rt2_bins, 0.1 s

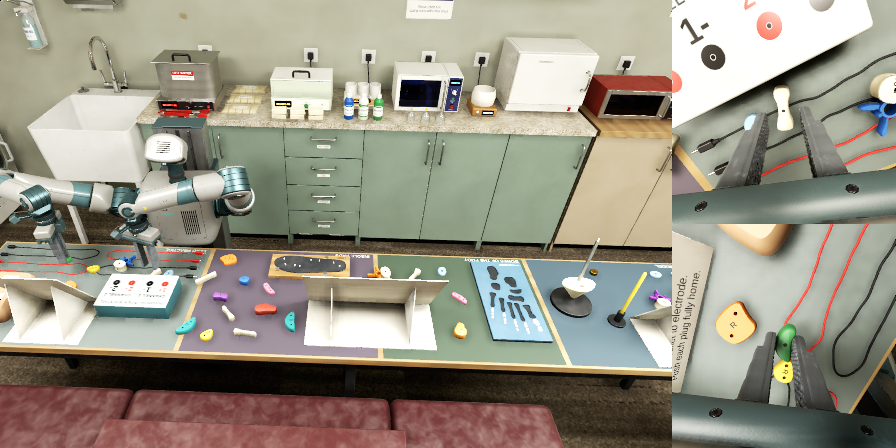R 413 -336 85, 0 0 -100, -99 -16 0, 19. L 426 -32 63, 0 0 -100, -37 -93 0, 37. Base. Camera 1639 585 1178, -79 3 -61, 3 100 2

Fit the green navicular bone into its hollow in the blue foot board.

0 128 128 128 128 128 128 255 128 129 121 128 128 126 193 128 128 128
